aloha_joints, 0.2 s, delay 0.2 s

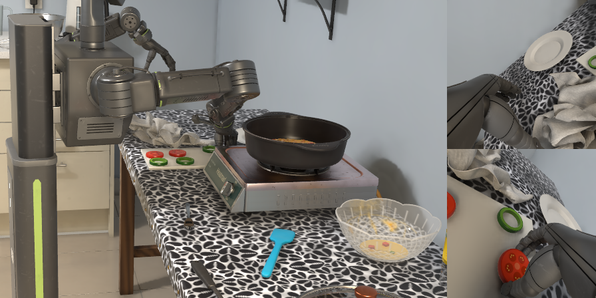R joints 97 6 -118 92 -114 33 -132, 481 131 23, 1 0 -100, 55 84 0, 49, tips 13 6 105, 20 67 106, 5 68 106, -8 34 55, -18 32 50. L joints -61 72 88 126 86 -81 18, 364 437 225, 0 0 -100, -100 0 0, 81, tips 13 10 103, 18 -89 104, 3 -90 105, -11 -90 102, -24 -88 86. Torso joints 605. Base. Camera -325 -1831 682, 37 88 -29, 93 -37 5
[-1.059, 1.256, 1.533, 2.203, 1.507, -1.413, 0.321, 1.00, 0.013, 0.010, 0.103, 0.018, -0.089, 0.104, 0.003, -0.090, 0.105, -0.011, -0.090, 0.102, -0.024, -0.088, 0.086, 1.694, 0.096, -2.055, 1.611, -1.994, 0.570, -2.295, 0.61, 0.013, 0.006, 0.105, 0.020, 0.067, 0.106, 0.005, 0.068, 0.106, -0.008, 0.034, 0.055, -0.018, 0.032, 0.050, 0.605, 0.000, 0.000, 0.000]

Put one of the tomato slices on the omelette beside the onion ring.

[-1.059, 1.255, 1.534, 2.204, 1.508, -1.414, 0.321, 1.00, 0.013, 0.010, 0.103, 0.018, -0.089, 0.104, 0.003, -0.090, 0.105, -0.011, -0.090, 0.102, -0.024, -0.088, 0.086, 1.765, 0.113, -2.025, 1.645, -1.894, 0.599, -2.344, 0.40, 0.013, 0.016, 0.104, 0.019, 0.066, 0.105, 0.005, 0.063, 0.104, -0.008, 0.034, 0.052, -0.017, 0.033, 0.048, 0.605, 0.000, 0.000, 0.000]
